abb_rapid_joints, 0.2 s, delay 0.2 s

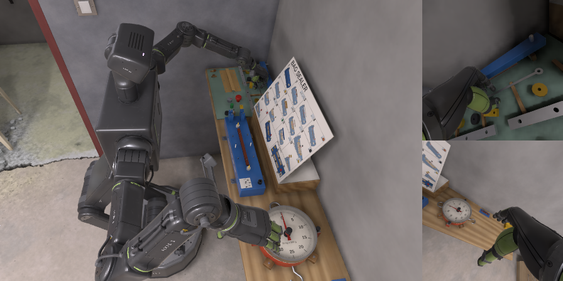R joints -9 99 62 93 97 -105 11, 343 -477 429, 0 0 -100, 100 0 0, 96, tips 15 -12 123, 21 106 124, 4 106 125, -13 107 122, -28 104 102. L joints 87 65 -108 75 74 -36 33, 573 471 15, 0 -1 -100, -99 -17 0, 8, tips 15 -30 124, 15 -63 125, 6 -43 74, -10 -40 66, -22 -39 60. Torso joints 425. Base. Camera 233 -730 1095, 5 62 -79, 100 -5 3
T_ROB_R: MoveAbsJ [-8.8,99.3,61.7,93.1,97.5,-104.9,11.5], vmax, fine, tool0;
T_ROB_R: g_MoveTo 96.0;
T_ROB_R: Set_thumb [15.0,-12.0,123.1];
T_ROB_R: Set_index [21.1,105.6,124.2];
T_ROB_R: Set_middle [4.0,106.3,125.3];
T_ROB_R: Set_ring [-12.5,106.7,121.6];
T_ROB_R: Set_little [-28.1,104.4,102.2];
T_ROB_L: MoveAbsJ [86.7,64.6,-107.9,75.1,74.2,-35.9,32.6], vmax, fine, tool0;
T_ROB_L: g_MoveTo 8.3;
T_ROB_L: Set_thumb [15.3,-29.8,124.1];
T_ROB_L: Set_index [15.2,-63.0,125.4];
T_ROB_L: Set_middle [6.3,-43.4,74.0];
T_ROB_L: Set_ring [-9.9,-40.0,65.9];
T_ROB_L: Set_little [-21.7,-39.1,59.5];
Set_torso [424.9];
Set_base [0.0,0.0,0.0];

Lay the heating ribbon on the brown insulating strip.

T_ROB_L: MoveAbsJ [86.6,64.7,-107.9,75.1,74.3,-35.7,32.6], vmax, fine, tool0;
T_ROB_L: g_MoveTo 4.9;
T_ROB_L: Set_thumb [15.3,-33.8,124.1];
T_ROB_L: Set_index [16.1,-58.5,125.4];
T_ROB_L: Set_middle [6.3,-42.7,73.2];
T_ROB_L: Set_ring [-9.9,-40.1,65.7];
T_ROB_L: Set_little [-21.5,-39.1,59.6];
Set_base [-0.2,0.0,0.0];
